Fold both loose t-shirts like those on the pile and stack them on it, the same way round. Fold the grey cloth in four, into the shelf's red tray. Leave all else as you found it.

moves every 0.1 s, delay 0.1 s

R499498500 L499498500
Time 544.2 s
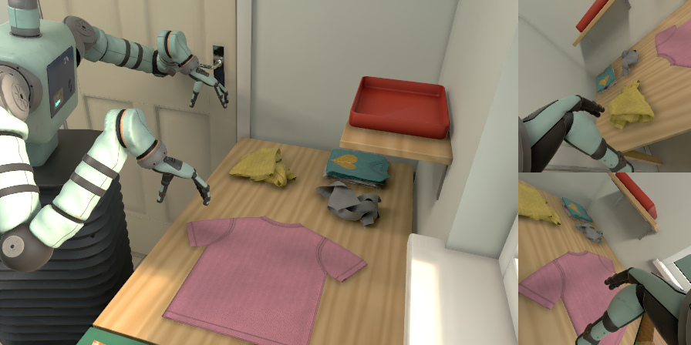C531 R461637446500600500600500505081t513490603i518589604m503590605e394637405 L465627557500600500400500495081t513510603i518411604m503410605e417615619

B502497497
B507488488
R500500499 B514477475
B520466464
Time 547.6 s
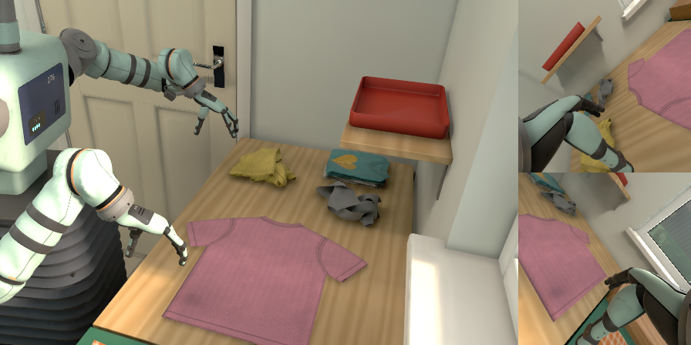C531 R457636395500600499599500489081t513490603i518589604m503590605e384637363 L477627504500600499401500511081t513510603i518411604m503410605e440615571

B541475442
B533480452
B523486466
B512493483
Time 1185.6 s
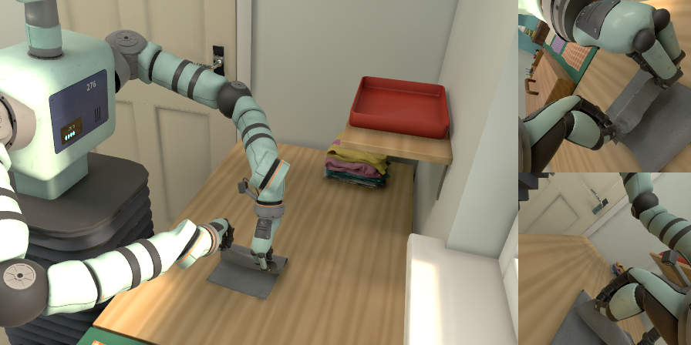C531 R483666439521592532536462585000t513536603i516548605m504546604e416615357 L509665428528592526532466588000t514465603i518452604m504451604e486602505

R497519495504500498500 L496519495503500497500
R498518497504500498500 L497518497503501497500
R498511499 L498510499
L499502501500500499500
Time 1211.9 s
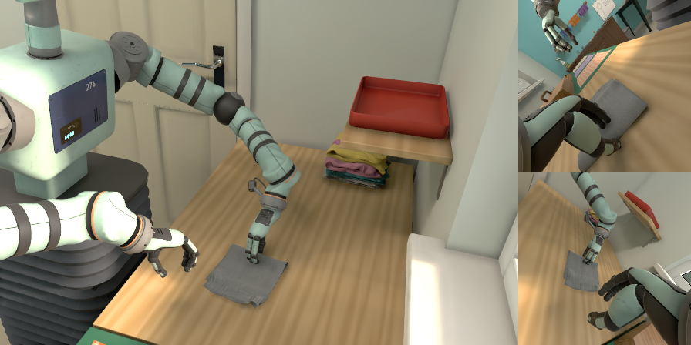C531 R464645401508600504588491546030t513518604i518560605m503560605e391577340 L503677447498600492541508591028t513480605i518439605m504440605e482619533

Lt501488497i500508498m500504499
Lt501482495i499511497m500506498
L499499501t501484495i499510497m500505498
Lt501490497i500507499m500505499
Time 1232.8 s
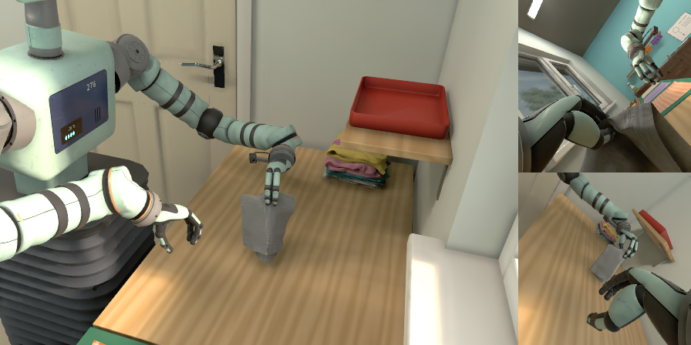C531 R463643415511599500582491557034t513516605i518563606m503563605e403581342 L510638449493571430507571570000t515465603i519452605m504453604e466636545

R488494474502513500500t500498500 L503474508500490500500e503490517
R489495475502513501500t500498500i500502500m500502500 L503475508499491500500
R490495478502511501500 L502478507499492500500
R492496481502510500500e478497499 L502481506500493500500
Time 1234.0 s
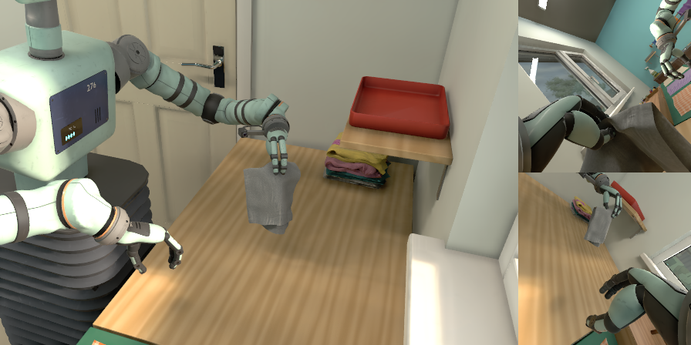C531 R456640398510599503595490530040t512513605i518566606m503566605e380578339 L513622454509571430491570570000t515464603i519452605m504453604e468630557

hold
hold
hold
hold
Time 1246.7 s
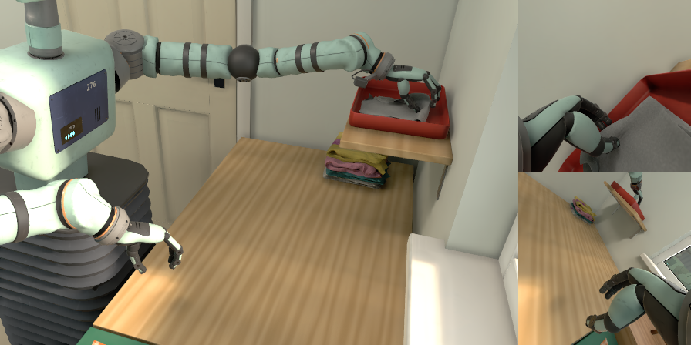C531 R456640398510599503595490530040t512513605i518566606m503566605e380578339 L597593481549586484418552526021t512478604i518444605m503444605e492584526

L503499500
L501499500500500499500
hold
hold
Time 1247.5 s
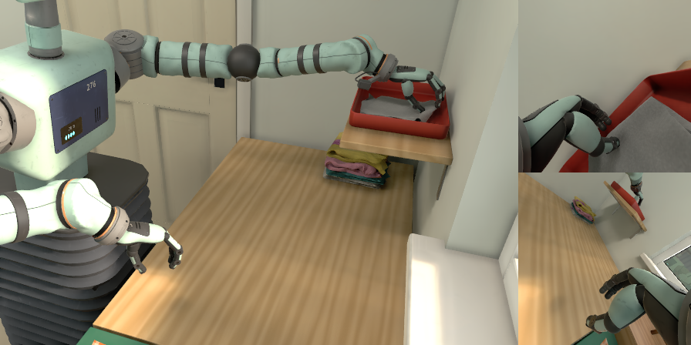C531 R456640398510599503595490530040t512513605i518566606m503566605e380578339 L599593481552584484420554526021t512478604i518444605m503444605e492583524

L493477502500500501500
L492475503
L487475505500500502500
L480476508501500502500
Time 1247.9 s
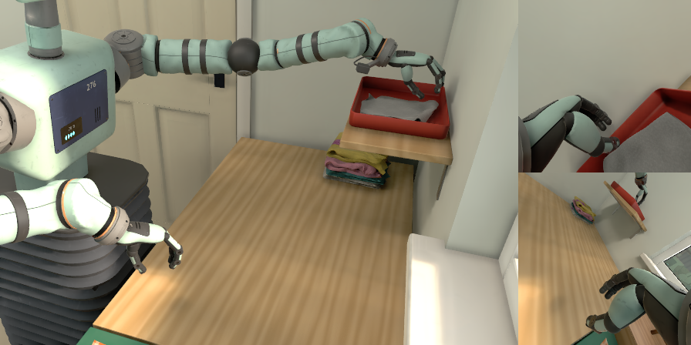C531 R456640398510599503595490530040t512513605i518566606m503566605e380578339 L596583481551585484419553526021t512478604i518444605m503444605e492580525

L474477510501500502500
L473476511501500503500
L473476512501500504500
L473476511
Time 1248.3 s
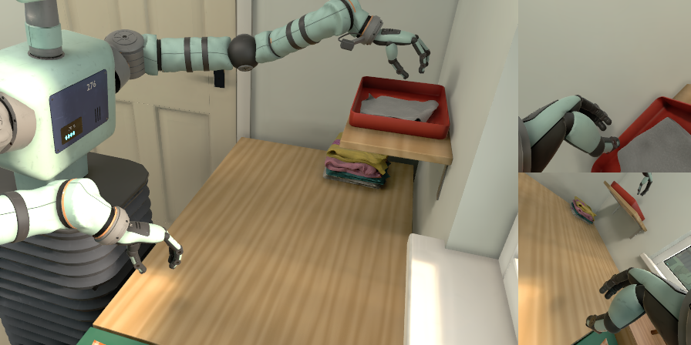C531 R456640398510599503595490530040t512513605i518566606m503566605e380578339 L586573486547587486417550526021t512478604i518444605m503444605e491580535

L470482510501500503500t500501500i500499500m500498500
L464492511501500505500
L461498512501500506500t500503500i500497500m500497500e494502526
L460501512502501506500e492501527
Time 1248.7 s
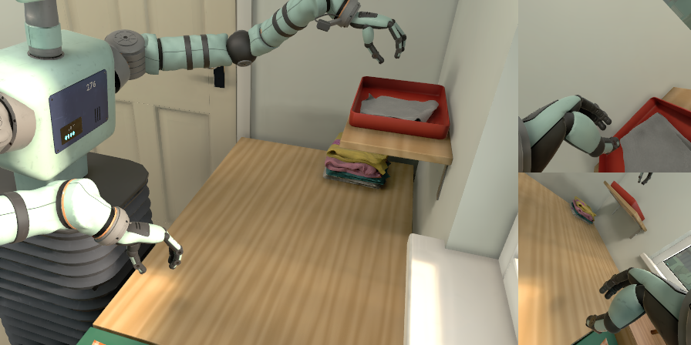C531 R456640398510599503595490530040t512513605i518566606m503566605e380578339 L571567490543589487415545527023t512478604i518443605m503442605e490580544

L460501512502501505500t500504500i500497500m500497500
L460500512501500505500i500498500
L460501511501500506500t500503500i500497500m500497500
L460501511502500506500
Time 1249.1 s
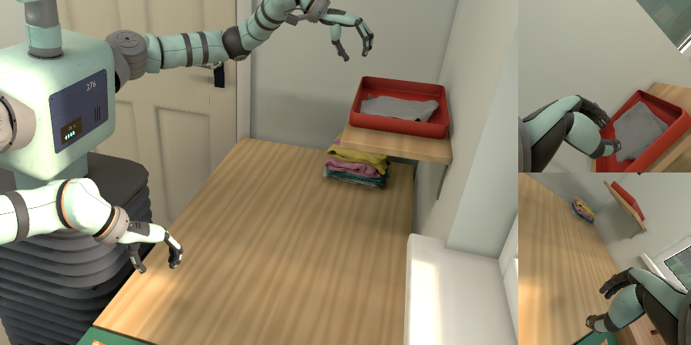C531 R456640398510599503595490530040t512513605i518566606m503566605e380578339 L554568495537592489412539528030t512482604i518440605m503439605e486580557

L460501511502500506500t500503500i500497500m500497500
L460501512501500506500
L460500512501501506500t500504500i500497500m500497500
L460500511502501506500
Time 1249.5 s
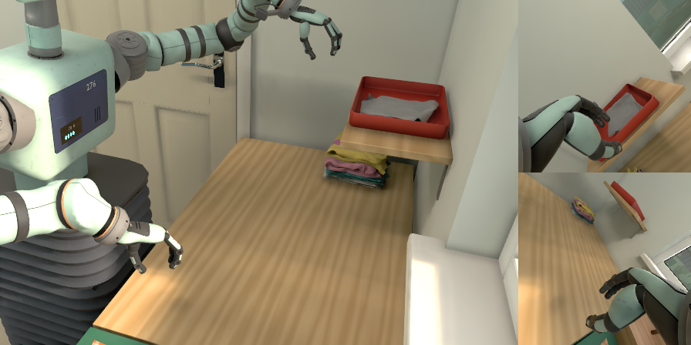C531 R456640398510599503595490530040t512513605i518566606m503566605e380578339 L536569500530595491409531528035t512485604i518437605m503436605e480577567

L469500509501500505500i500498500
L485500504
hold
hold
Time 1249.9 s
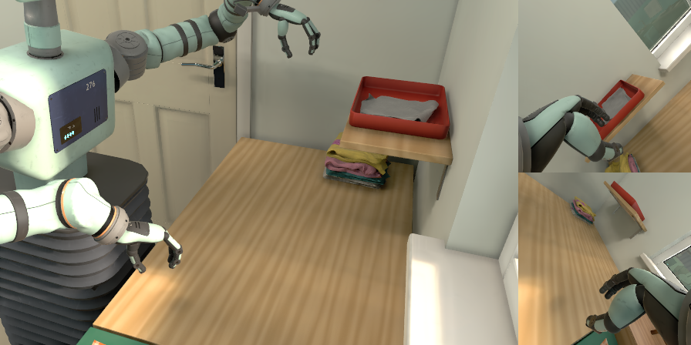C531 R456640398510599503595490530040t512513605i518566606m503566605e380578339 L526570502526596492408527529040t512487604i518435605m503435605e474572574

hold
hold
hold
L498497501
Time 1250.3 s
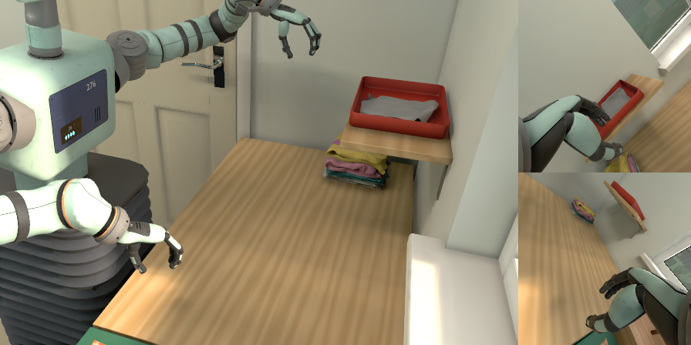C531 R456640398510599503595490530040t512513605i518566606m503566605e380578339 L526570502525597492408526529040t512487604i518435605m503435605e475572574

hold
hold
hold
hold
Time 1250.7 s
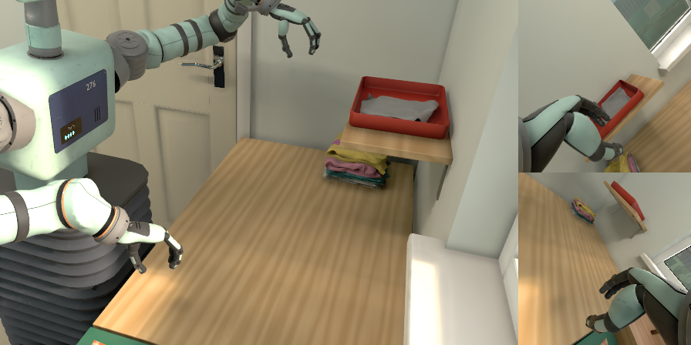C531 R456640398510599503595490530040t512513605i518566606m503566605e380578339 L526570502525597492408526529040t512487604i518435605m503435605e474572574

hold
hold
hold
hold
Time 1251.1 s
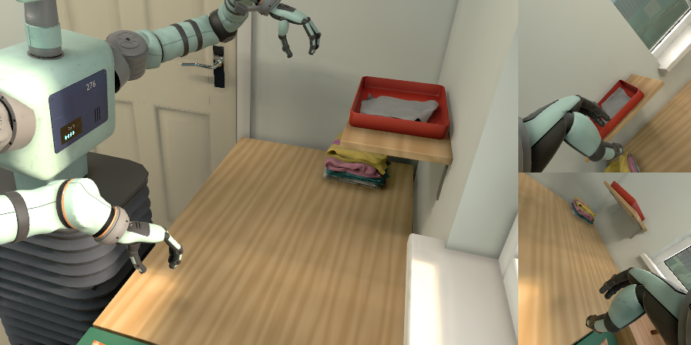C531 R456640398510599503595490530040t512513605i518566606m503566605e380578339 L526570502525597492408526529040t512487604i518435605m503435605e474572574

hold
hold
hold
hold
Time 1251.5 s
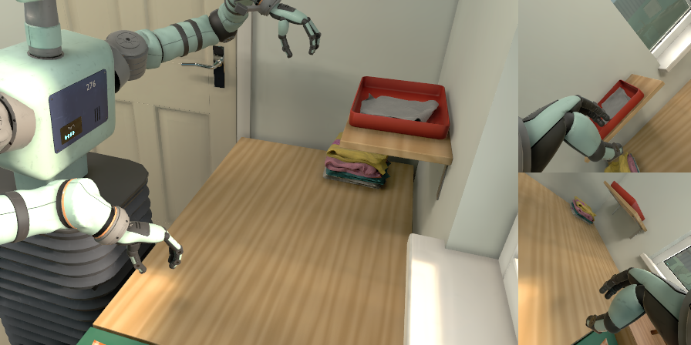C531 R456640398510599503595490530040t512513605i518566606m503566605e380578339 L526570502525597492408526529040t512487604i518435605m503435605e474572574

done
